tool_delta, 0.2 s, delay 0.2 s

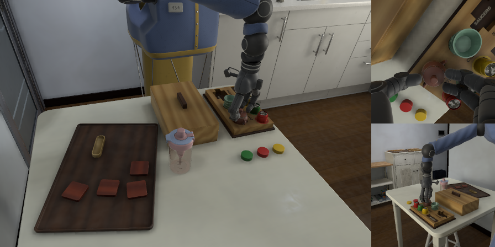R 220 576 790, 0 100 1, 59 0 81, 42, tips 0 -33 159, 15 32 160, -15 30 160. Camera 636, 2 62 78, 100 -3 0

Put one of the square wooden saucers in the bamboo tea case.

R500499487500500500504t500498500i500501500m500504500
